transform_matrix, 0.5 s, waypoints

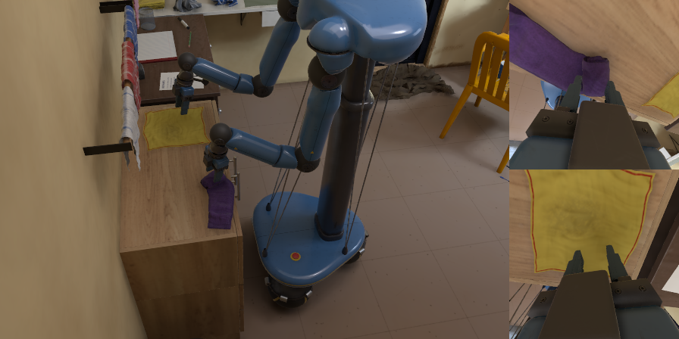R 524 -273 883, 21 3 -98, 34 -94 4, 45. L 435 126 869, 14 -16 -98, 37 -91 20, 45. Base. Camera 518 1367 2124, -13 -70 -71, -98 18 1
right matrix: 0.919 0.335 0.207 0.524 0.336 -0.941 0.033 -0.273 0.205 0.040 -0.978 0.883; gripper: 0.045
left matrix: 0.920 0.366 0.137 0.435 0.386 -0.909 -0.160 0.126 0.066 0.200 -0.978 0.869; gripper: 0.045
base: 0.000 0.000 0.000

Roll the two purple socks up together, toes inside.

right matrix: 0.919 0.335 0.207 0.524 0.336 -0.941 0.033 -0.273 0.206 0.039 -0.978 0.883
left matrix: 0.918 0.381 0.110 0.440 0.385 -0.923 -0.016 0.107 0.095 0.057 -0.994 0.864
